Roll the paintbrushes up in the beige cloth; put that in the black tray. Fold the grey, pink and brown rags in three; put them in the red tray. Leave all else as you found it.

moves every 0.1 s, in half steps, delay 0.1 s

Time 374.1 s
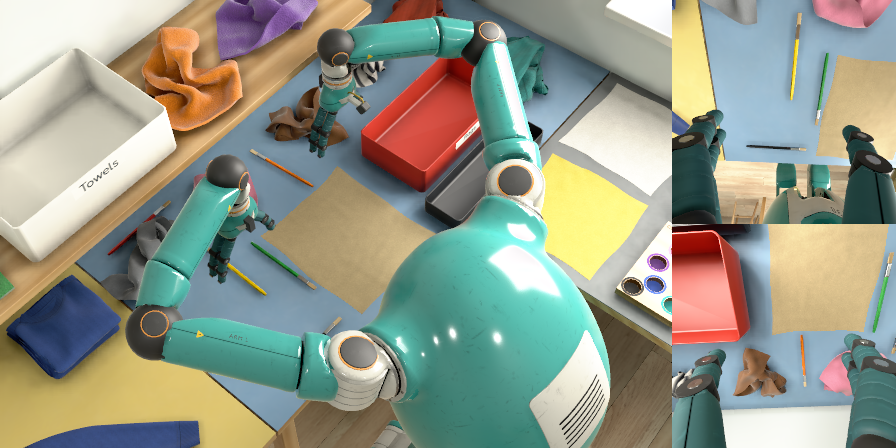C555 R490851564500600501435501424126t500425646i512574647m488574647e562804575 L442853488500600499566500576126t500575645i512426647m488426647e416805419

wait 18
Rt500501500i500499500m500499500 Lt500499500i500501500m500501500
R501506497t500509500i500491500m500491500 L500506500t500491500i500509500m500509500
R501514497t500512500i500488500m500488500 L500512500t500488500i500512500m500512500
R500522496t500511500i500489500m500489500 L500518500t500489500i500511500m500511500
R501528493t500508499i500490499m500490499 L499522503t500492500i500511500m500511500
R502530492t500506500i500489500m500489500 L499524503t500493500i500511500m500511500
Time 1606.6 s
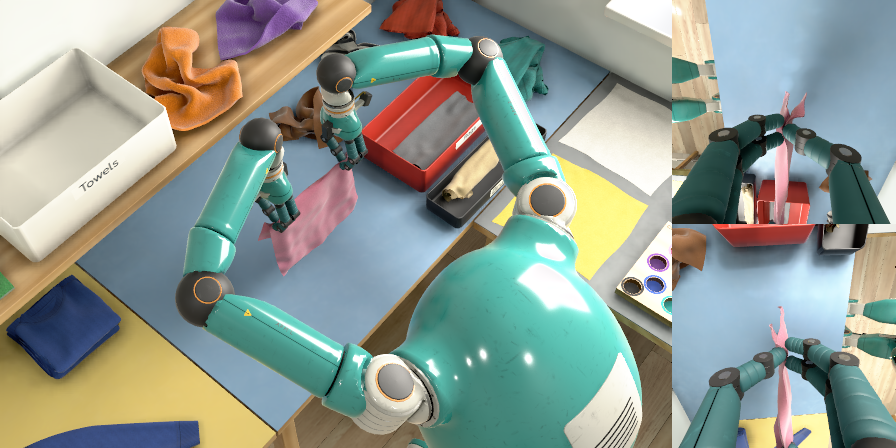C555 R492841535503600498575496434000t500493643i512509645m488508645e558801560 L459842497503600497425504566000t500508642i512492644m488493644e437795428

hold
hold
hold
hold
hold
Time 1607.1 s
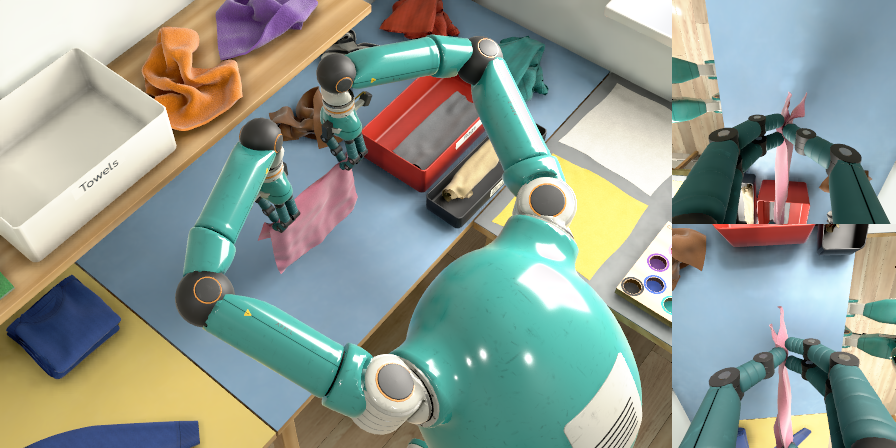C555 R492841535503600498575496434000t500493643i512509645m488508645e558801560 L459842497503600497425504566000t500508642i512492644m488493644e437795428

R496504502 L496504502
R492510507 L491508505
R486516512 L487512509
R483520514 L483514514
R483522514 L481516515
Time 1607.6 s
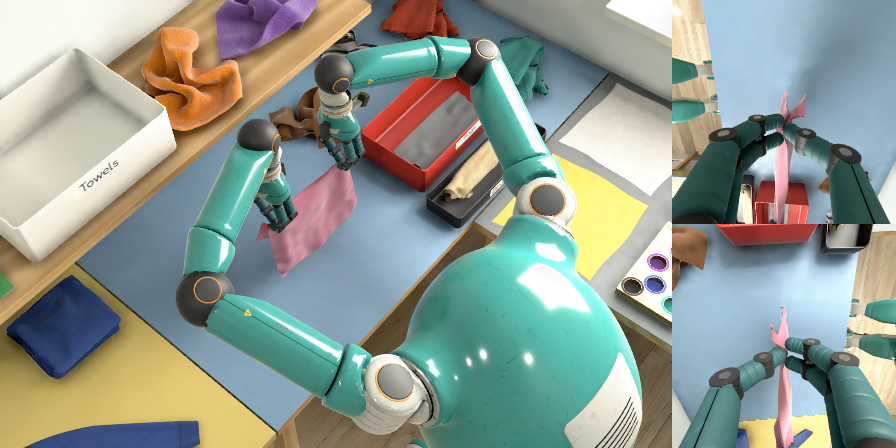C555 R490843537503600498575496434000t500494643i512509645m488508645e556802560 L457844499503600497425504566000t500508642i512492644m488493644e437796429

R484522516 L483516514
R486520512 L488516511
R490522508 L492518507
R498522501 L498520501
R506522494 L506522494503500501500
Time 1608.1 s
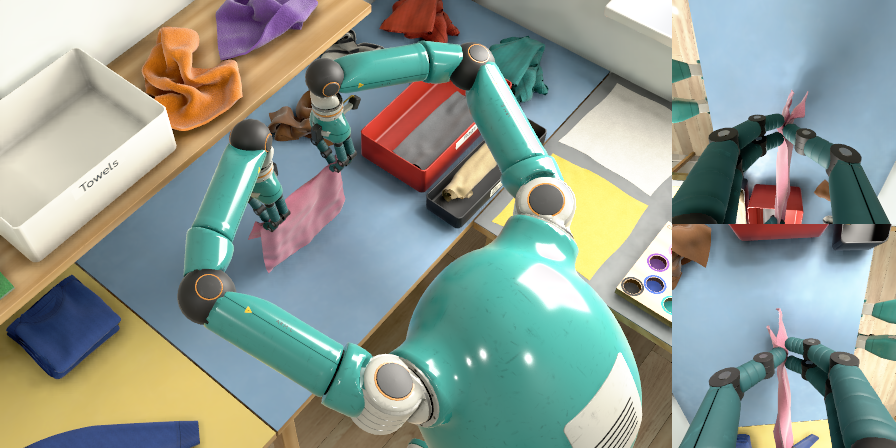C555 R486849540503600497575496434000t500494643i512509645m488508645e555805560 L453848502503600497425504566000t500508642i512492644m488493644e437799431

R513522491 L510524490
R516524487 L513524486m500503499
R516524487 L515522485
R516522487 L517522486
R517522486 L517522486
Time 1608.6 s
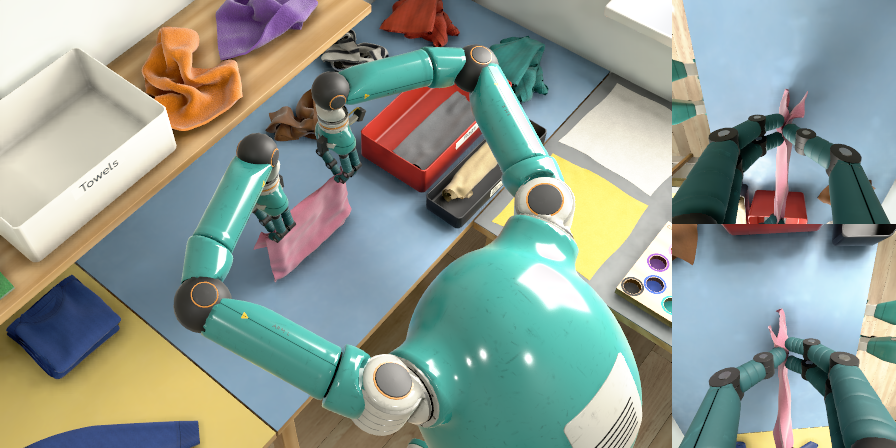C555 R490856537503600498575497434000t500494643i512509645m488508645e558808562 L457854499502600498425503566000t500508642i512492644m488493644e435801428

R517522486 L516522484
R517522486 L516522484
R517522486e511502503 L517522486
R517522486e511500503 L516522487
R517520486 L516522487
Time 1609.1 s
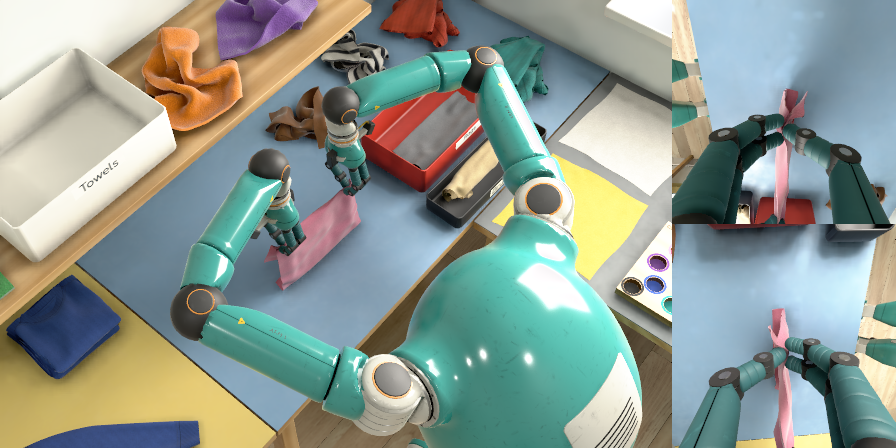C555 R495862532503600498575497434000t500494643i512509645m488508645e561809563 L462861494502600498425503566000t500508642i512492644m488493644e433804426

R517522486 L516522484e498502496
R517522486 L516522484e498502496
R517522486 L517520486e498504496
R517524486 L516524484
R517522486 L516522484
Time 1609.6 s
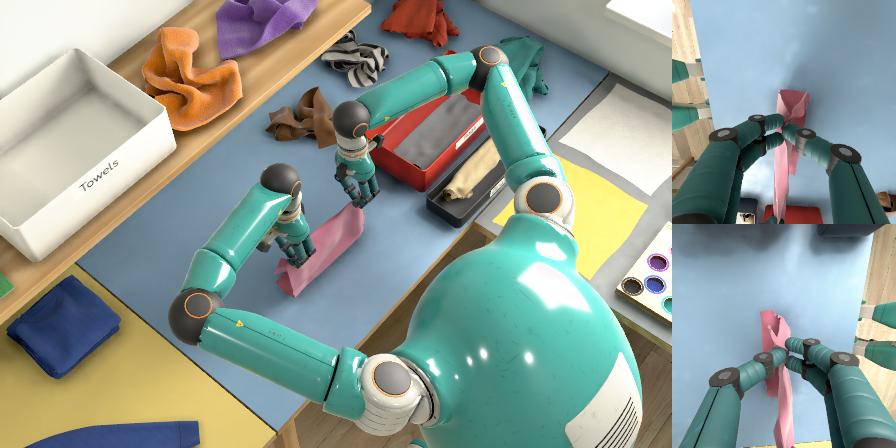C555 R499868529503600498575496434000t500494643i512509645m488508645e563812564 L466867491502600498425503566000t500508642i512492644m488493644e432805424

R517518486 L516520487
R517522486 L517522486
R517522486 L517522486
R517522486 L516522484
R517522486 L515522485
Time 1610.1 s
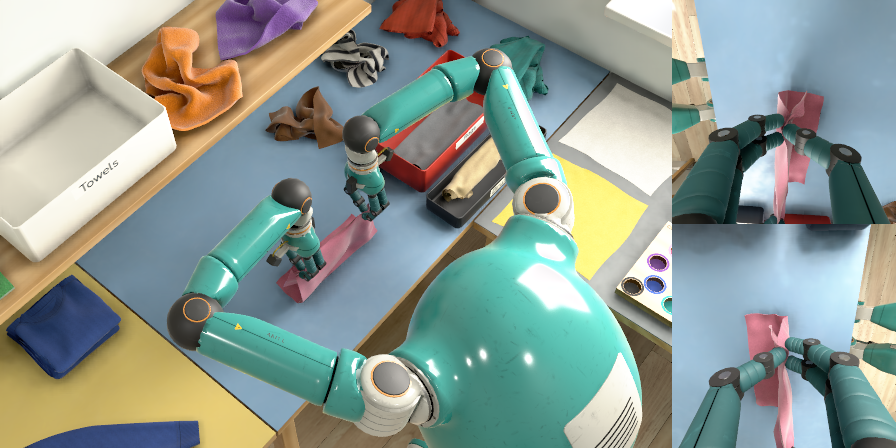C555 R503873525503600498576496435000t500494643i512509645m488508645e565814565 L471872487502600498425503566000t500508642i512492644m488493644e432808424

R515518490 L512518489
R510512492 L510512492
R504506495 L504506495
hold
R500500500
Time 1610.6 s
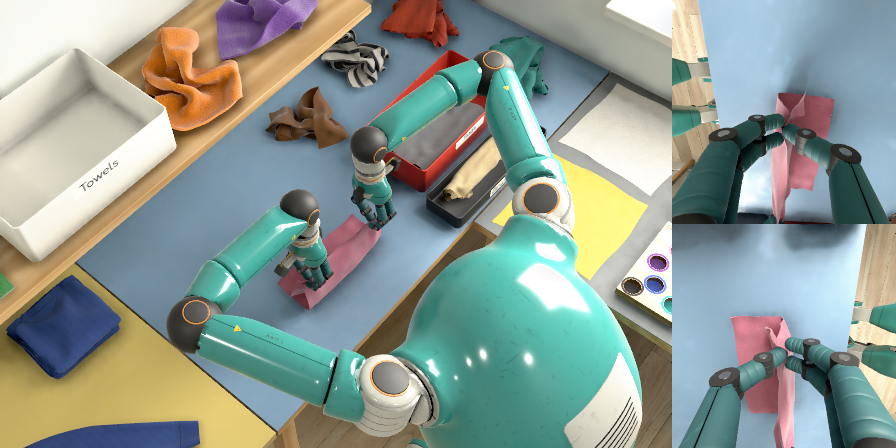C555 R506877522503600498575496434000t500494643i512509645m488508645e566815565 L473876484502600498425503566000t500508642i512492644m488493644e431809423

hold
hold
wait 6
R499502503498500496500 L500504500496498497500
R497506504497500495500 L499508503495498496500
R496510505494500494500 L496514505493500492500
